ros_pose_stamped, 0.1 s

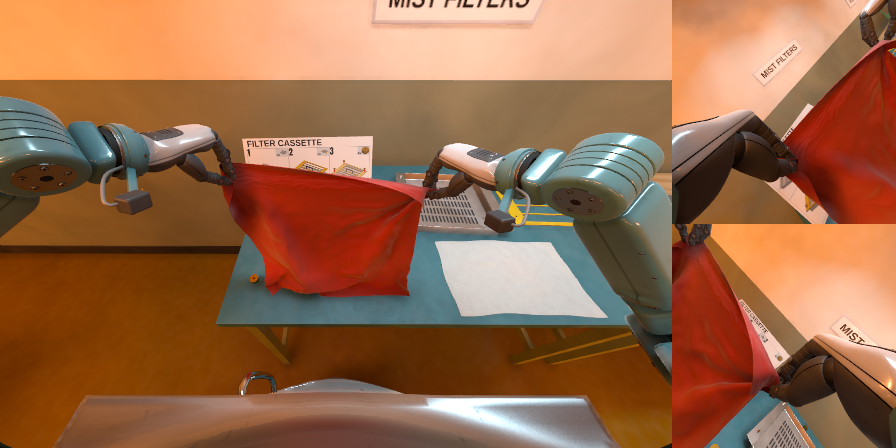R 441 -186 347, 33 16 -93, 84 39 37, 0, tips 16 37 125, 20 52 126, 4 49 127. L 440 199 379, 33 -18 -93, -82 44 -37, 0, tips 15 -39 125, 19 -49 125, 5 -47 125. Base. Head 0 50. Camera 107 0 638, 64 0 -77, 0 -100 0
right_pose: {position: {x: 0.4407, y: -0.1857, z: 0.3468}, orientation: {x: 0.527, y: 0.828, z: 0.160, w: 0.100}}
right_gripper: {position: 0.0000}
right_thumb: {thumb_x: 0.0156, thumb_y: 0.0366, thumb_z: 0.1250}
right_index: {index_x: 0.0205, index_y: 0.0523, index_z: 0.1259}
right_middle: {middle_x: 0.0043, middle_y: 0.0492, middle_z: 0.1266}
left_pose: {position: {x: 0.4403, y: 0.1993, z: 0.3785}, orientation: {x: -0.505, y: 0.842, z: -0.166, w: 0.095}}
left_gripper: {position: 0.0000}
left_thumb: {thumb_x: 0.0148, thumb_y: -0.0386, thumb_z: 0.1246}
left_index: {index_x: 0.0186, index_y: -0.0489, index_z: 0.1250}
left_middle: {middle_x: 0.0052, middle_y: -0.0468, middle_z: 0.1254}
base: {forward: 0.0000, left: 0.0000, turn_left: 0.000}
head: {pan: 0.000, tilt: 0.871}

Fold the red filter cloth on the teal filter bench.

right_pose: {position: {x: 0.4725, y: -0.1865, z: 0.3142}, orientation: {x: 0.524, y: 0.824, z: 0.181, w: 0.117}}
right_thumb: {thumb_x: 0.0174, thumb_y: 0.0583, thumb_z: 0.1169}
right_index: {index_x: 0.0196, index_y: 0.0389, index_z: 0.1205}
right_middle: {middle_x: 0.0048, middle_y: 0.0407, middle_z: 0.1223}
left_pose: {position: {x: 0.4728, y: 0.2006, z: 0.3459}, orientation: {x: -0.476, y: 0.852, z: -0.190, w: 0.102}}
left_thumb: {thumb_x: 0.0169, thumb_y: -0.0582, thumb_z: 0.1169}
left_index: {index_x: 0.0193, index_y: -0.0357, index_z: 0.1191}
left_middle: {middle_x: 0.0043, middle_y: -0.0408, middle_z: 0.1222}
head: {pan: -0.002, tilt: 0.872}
